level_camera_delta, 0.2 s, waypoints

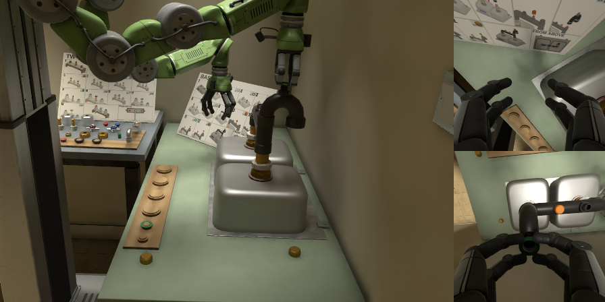R 168 236 1045, 0 100 0, 4 0 100, 11, tips 19 -14 130, 18 13 132, -18 12 132, -18 -12 132. L -11 452 1456, 0 100 0, 84 0 -54, 58, tips 19 37 146, 18 -37 146, -18 -37 147, -18 37 147. Base. Camera 637, 2 38 92, 100 -5 0

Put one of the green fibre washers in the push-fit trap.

R500508499500500500489t500503499i500491496m500494496r500510495 L501500500500499500499t501499500i500500500m500499500r500500500 B500500500
